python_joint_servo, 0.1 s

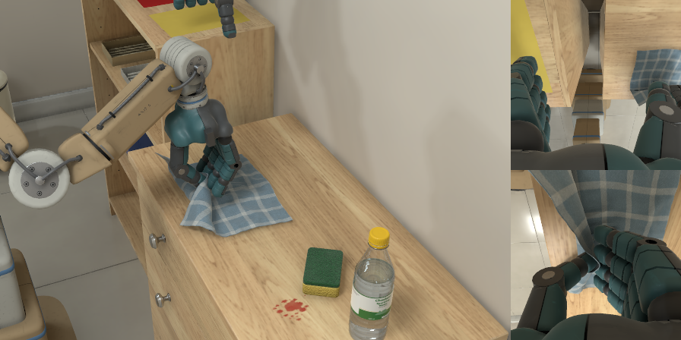R joints 23 30 100 33 -113 12, 518 -360 71, 11 1 -99, 99 0 11, 0, tips 0 -11 181, 43 8 184, 14 8 184, -14 8 184, -43 7 184. L joints 92 -6 25 17 -108 121, 658 -69 288, 1 0 -100, 1 -100 0, 156, tips 0 97 180, 43 -93 183, 14 -93 183, -14 -93 183, -43 -93 183. Torso joints 585. Camera 92 -1513 940, 35 74 -57, 91 -42 0
right.servo_j([0.396, 0.529, 1.749, 0.574, -1.980, 0.217])
right.gripper.move(0.000)
right.move_thumb(0.000, -0.011, 0.181)
right.move_index(0.043, 0.008, 0.184)
right.move_middle(0.014, 0.008, 0.184)
right.move_ring(-0.014, 0.008, 0.184)
right.move_little(-0.043, 0.007, 0.184)
left.servo_j([1.603, -0.111, 0.435, 0.297, -1.878, 2.104])
left.gripper.move(0.156)
left.move_thumb(0.000, 0.097, 0.180)
left.move_index(0.043, -0.093, 0.183)
left.move_middle(0.014, -0.093, 0.183)
left.move_ring(-0.014, -0.093, 0.183)
left.move_little(-0.043, -0.093, 0.183)
torso.move(0.585)

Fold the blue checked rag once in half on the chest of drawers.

right.servo_j([0.454, 0.508, 1.669, 0.541, -1.978, 0.186])
right.move_thumb(0.000, 0.015, 0.166)
right.move_index(0.043, -0.004, 0.179)
right.move_middle(0.014, -0.004, 0.179)
right.move_ring(-0.014, -0.003, 0.179)
right.move_little(-0.043, -0.004, 0.179)
left.servo_j([1.604, -0.111, 0.434, 0.298, -1.879, 2.104])
